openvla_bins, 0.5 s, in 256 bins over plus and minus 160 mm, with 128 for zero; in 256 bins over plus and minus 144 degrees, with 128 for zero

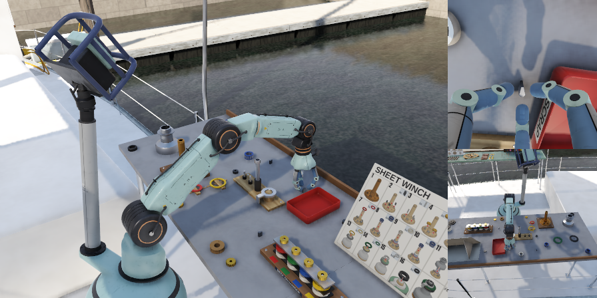R 319 148 1574, 10 90 42, 21 40 -89, 25, tips 0 -21 146, 17 10 146, -18 10 146. Base. Camera 941, -5 -87 -49

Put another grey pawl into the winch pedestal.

129 133 131 128 129 128 18 128 131 127 124 126 126 131 126 126 128 128 128
